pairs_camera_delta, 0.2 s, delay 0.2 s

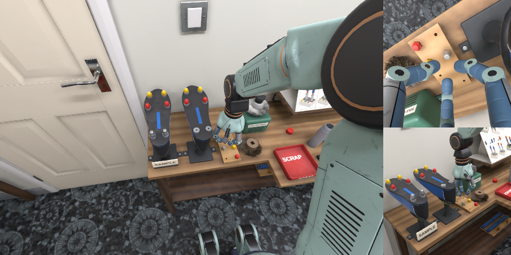R 135 45 664, 0 62 78, -63 -60 48, 24, tips 0 -20 147, 17 10 147, -17 10 147. Base. Head -9 52. Camera 647, 0 -62 -79

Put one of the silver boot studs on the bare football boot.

position x=+0 y=+23 z=+31 rotation rx=+0.3 ry=+0.0 rz=+0.1 thumb thumb_x=+0 thumb_y=+1 thumb_z=+0 index index_x=+0 index_y=+0 index_z=+0 middle middle_x=+0 middle_y=+0 middle_z=+0 | base forward=+0 left=+0 turn_left=+0.0
